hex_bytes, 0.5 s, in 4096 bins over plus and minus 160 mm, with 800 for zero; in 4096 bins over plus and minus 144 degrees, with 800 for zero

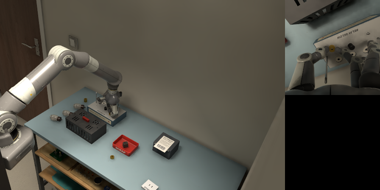R -95 1196 1455, -4 100 6, -48 -7 88, 16, tips 0 -22 175, 30 110 168, 0 17 177, -30 110 168. Base. Camera 1272, 5 58 81, 100 -9 0

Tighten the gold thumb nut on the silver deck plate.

7F87FF7F97FC7CBB20FFF800800800800784846800800800800789842800800800
